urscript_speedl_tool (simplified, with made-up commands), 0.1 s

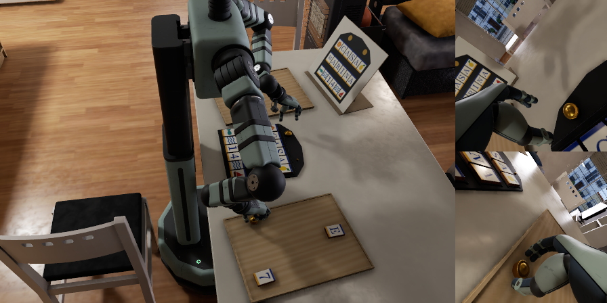R 93 1143 772, 0 100 0, 96 0 29, 40, tips 13 13 105, 20 66 105, 5 66 105, -8 34 56. L 251 1105 1227, 1 100 0, -97 1 -24, 53, tips 12 -6 106, 21 -70 109, 5 -73 107, -8 -34 53. Base. Camera 1170, 0 73 69, 100 0 0

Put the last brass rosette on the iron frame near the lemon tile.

right: speedl(in_tool([0.005, 0.006, 0.012, 0.00, 0.00, 0.00]), a=5)
right: rq_move(138)
right: set_thumb([0.000, -0.025, 0.008])
right: set_index([0.000, 0.000, 0.000])
right: set_middle([0.000, 0.000, 0.000])
right: set_ring([0.000, 0.000, 0.000])
left: speedl(in_tool([-0.203, -0.040, -0.047, -0.01, 0.07, 0.34]), a=5)
left: rq_move(43)
left: set_thumb([0.000, 0.000, 0.000])
left: set_index([0.009, -0.011, -0.012])
left: set_middle([0.000, 0.000, 0.000])
left: set_ring([0.000, 0.000, 0.000])
set_base([0.000, 0.000, 0.00])
